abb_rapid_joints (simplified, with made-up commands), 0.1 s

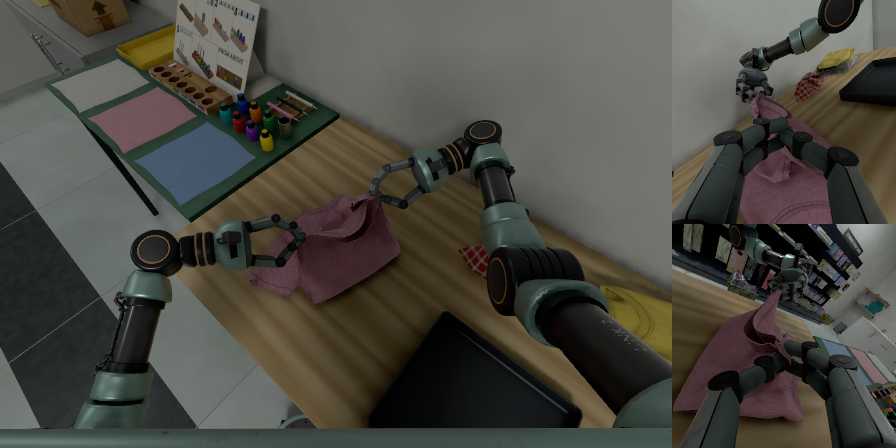R joints 45 6 46 75 -112 -44, 563 -86 952, -31 90 -31, 69 44 58, 0, tips 0 -6 142, 12 7 145, -12 8 145. L joints -4 13 109 88 -74 -8, 455 72 952, 25 -95 -18, -89 -15 -44, 0, tips 0 4 142, 12 -3 144, -12 -5 144. Torso joints 706. Base. Head 0 54. Camera 127 1 1457, 58 0 -81, 0 -100 0
T_ROB_R: MoveAbsJ [44.9,6.1,46.2,75.2,-112.2,-44.3], v10, fine, tool0;
T_ROB_R: g_MoveTo 0.0;
T_ROB_R: Set_thumb [0.0,-5.5,142.1];
T_ROB_R: Set_index [11.5,7.5,144.8];
T_ROB_R: Set_middle [-11.5,7.7,144.7];
T_ROB_L: MoveAbsJ [-3.5,13.3,109.0,88.5,-74.3,-7.8], v10, fine, tool0;
T_ROB_L: g_MoveTo 0.0;
T_ROB_L: Set_thumb [0.0,3.9,141.6];
T_ROB_L: Set_index [11.5,-3.4,143.6];
T_ROB_L: Set_middle [-11.5,-5.5,144.5];
Set_torso [705.6];
Set_base [0.0,0.0,0.0];
Set_head [-0.1,54.3];

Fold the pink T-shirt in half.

T_ROB_R: MoveAbsJ [44.7,6.1,46.6,75.2,-112.2,-44.2], v20, fine, tool0;
T_ROB_R: Set_thumb [0.0,12.7,131.3];
T_ROB_R: Set_index [11.5,-8.8,136.7];
T_ROB_R: Set_middle [-11.5,-8.7,136.6];
T_ROB_L: MoveAbsJ [-3.6,13.4,109.1,88.5,-74.3,-7.8], v10, fine, tool0;
T_ROB_L: Set_thumb [0.0,-13.3,130.8];
T_ROB_L: Set_index [11.5,9.8,136.7];
T_ROB_L: Set_middle [-11.5,9.9,136.5];
Set_base [0.2,0.1,0.0];
